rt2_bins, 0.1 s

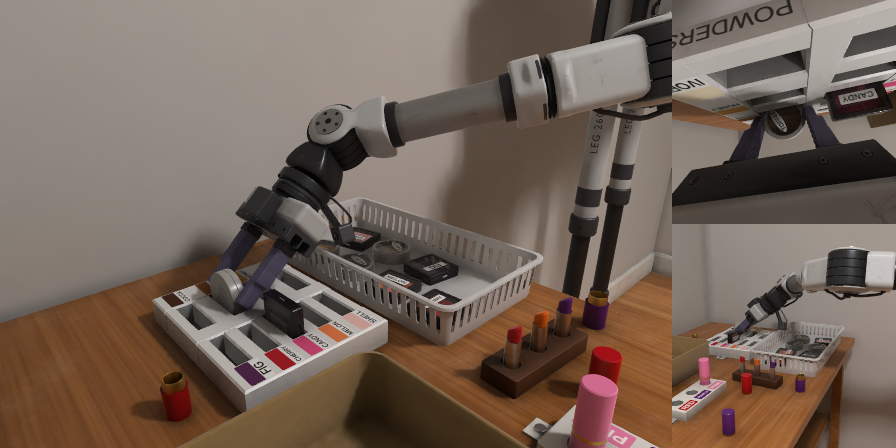R 949 -321 48, 73 -12 -67, 16 99 -1, 56. Camera 1246 111 316, -69 -63 -36, -66 75 -3

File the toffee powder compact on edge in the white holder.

0 128 128 127 128 128 128 135
